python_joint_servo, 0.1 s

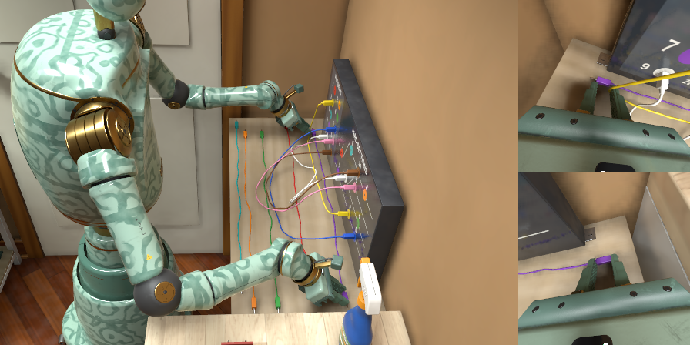R joints 27 46 -36 91 35 -53 -125, 579 -358 22, 71 -3 -70, -5 -100 -1, 27. L joints 26 20 -13 84 28 -63 -146, 621 308 27, 71 4 -70, 6 -100 0, 24. Torso joints 329. Base. Camera 257 -1037 1026, 11 74 -66, 99 -12 4
right.servo_j([0.474, 0.794, -0.627, 1.589, 0.610, -0.929, -2.177])
right.gripper.move(0.027)
left.servo_j([0.453, 0.349, -0.232, 1.466, 0.489, -1.103, -2.547])
left.gripper.move(0.024)
torso.move(0.329)
base.move(0.000, 0.000, 0.000)

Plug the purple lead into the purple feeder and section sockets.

right.servo_j([0.365, 0.833, -0.573, 1.711, 0.573, -0.962, -2.119])
right.gripper.move(0.021)
left.servo_j([0.364, 0.373, -0.213, 1.561, 0.489, -1.148, -2.512])
left.gripper.move(0.023)
torso.move(0.328)
